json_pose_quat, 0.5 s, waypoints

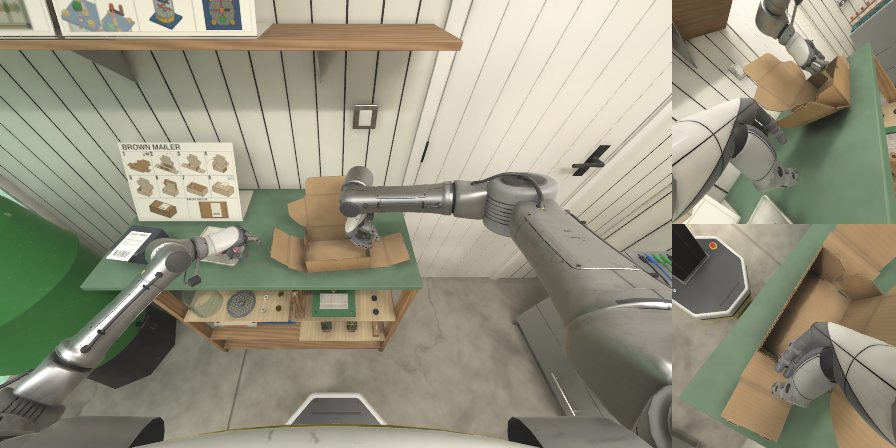R 605 -120 85, -1 -69 -72, -3 72 -69, 14, tips 16 35 134, 25 66 135, 7 66 135, -11 66 132. L 574 277 81, 35 -26 -90, -52 74 -42, 25, tips 14 -22 134, 17 -79 135, 7 -47 80, -11 -44 71. Base. Head 0 48. Camera 132 3 696, 67 0 -74, 0 -100 0
{"right": {"position": [0.605, -0.120, 0.085], "rotation": [0.010, 0.014, -0.928, 0.372], "gripper": 0.014, "thumb": [0.016, 0.035, 0.134], "index": [0.025, 0.066, 0.135], "middle": [0.007, 0.066, 0.135], "ring": [-0.011, 0.066, 0.132]}, "left": {"position": [0.574, 0.277, 0.081], "rotation": [0.129, -0.306, 0.925, -0.186], "gripper": 0.025, "thumb": [0.014, -0.022, 0.134], "index": [0.017, -0.079, 0.135], "middle": [0.007, -0.047, 0.080], "ring": [-0.011, -0.044, 0.071]}, "base": [0.000, 0.000, 0.000], "head": [0.000, 0.837]}

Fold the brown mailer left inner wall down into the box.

{"right": {"position": [0.603, -0.122, 0.080], "rotation": [0.014, 0.015, -0.927, 0.375], "gripper": 0.020, "thumb": [0.016, 0.035, 0.135], "index": [0.027, 0.078, 0.138], "ring": [-0.011, 0.073, 0.133]}, "left": {"position": [0.574, 0.280, 0.052], "rotation": [0.129, -0.307, 0.925, -0.183], "index": [0.016, -0.079, 0.135]}}
